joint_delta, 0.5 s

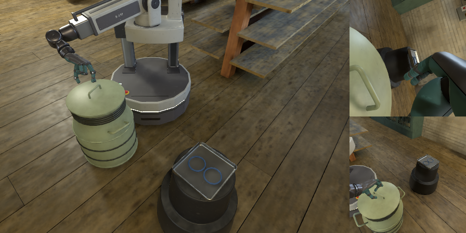R joints 52 80 53 53 -96 -141, 479 -286 563, 50 9 -86, 17 96 20, 69, tips 16 4 122, 24 88 123, 7 88 123, -9 32 78, -18 33 70. Torso joints 308. Camera 1348 95 1181, -70 5 -71, 4 100 3

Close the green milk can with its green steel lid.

R505573529510453557520t499490500i500512498m500514500r500500500l501499500
